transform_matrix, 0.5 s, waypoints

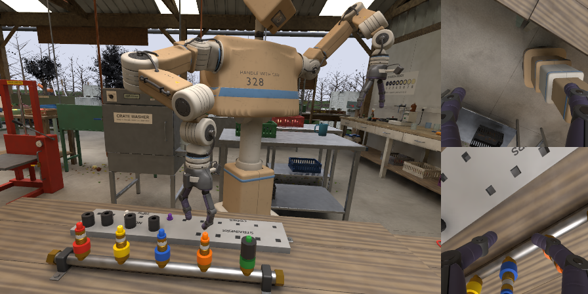R 353 -393 954, 0 -1 -100, 92 38 0, 44, tips 0 -31 146, 0 30 146. L 303 359 1261, 0 0 -100, 0 -100 0, 126, tips 0 75 146, 0 -74 147. Base. Camera 848 -580 1275, -87 44 -23, 44 90 4
right matrix: -0.383 0.924 -0.001 0.353 0.924 0.383 -0.006 -0.393 -0.005 -0.003 -1.000 0.954; gripper: 0.044; thumb: 0.000 -0.031 0.146; index: 0.000 0.030 0.146
left matrix: 1.000 0.000 -0.002 0.303 0.000 -1.000 -0.001 0.359 -0.002 0.001 -1.000 1.261; gripper: 0.126; thumb: 0.000 0.075 0.146; index: 0.000 -0.074 0.147
base: 0.000 0.000 0.000

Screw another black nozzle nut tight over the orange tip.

right matrix: -0.996 0.091 -0.003 0.254 0.091 0.996 -0.007 -0.450 0.003 -0.007 -1.000 0.938; gripper: 0.045; thumb: 0.000 -0.032 0.146
left matrix: 1.000 0.000 -0.001 0.303 0.000 -1.000 -0.001 0.359 -0.001 0.001 -1.000 1.261
